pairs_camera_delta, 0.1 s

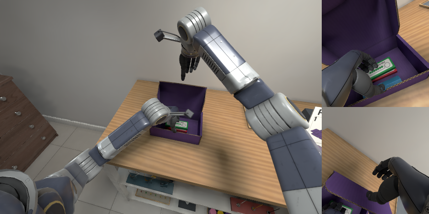R 98 -143 595, 0 72 69, 23 -67 70, 45, tips 15 17 124, 21 77 126, 4 77 125, -13 77 122, -27 80 110. L 68 83 652, 23 71 66, -23 70 -68, 46, tips 16 -16 124, 21 -77 125, 4 -78 125, -13 -78 122, -28 -80 110. Base. Head 12 44. Camera 575, 0 -72 -70

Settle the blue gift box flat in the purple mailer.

R: position x=+0 y=+0 z=+0 grip=+1 thumb thumb_x=+0 thumb_y=+0 thumb_z=+0 index index_x=+0 index_y=+0 index_z=+0 middle middle_x=+0 middle_y=+0 middle_z=+0 ring ring_x=+0 ring_y=+0 ring_z=+0 little little_x=+0 little_y=+0 little_z=+0 | L: position x=+2 y=-6 z=+8 rotation rx=+0.2 ry=+0.0 rz=+0.0 grip=-1 thumb thumb_x=-2 thumb_y=+0 thumb_z=+0 index index_x=+0 index_y=+0 index_z=+0 middle middle_x=+0 middle_y=+0 middle_z=+0 ring ring_x=+0 ring_y=-1 ring_z=+0 little little_x=+0 little_y=+0 little_z=+0 | base forward=+0 left=+0 turn_left=+0.0
